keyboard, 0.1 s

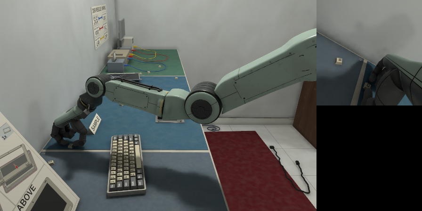R -314 502 773, 0 100 0, -98 0 19, 10, tips 22 36 129, 23 78 131, 8 52 89, -13 49 80. Base. Camera 505, 0 41 91, 100 0 0

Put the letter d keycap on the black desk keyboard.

> r1
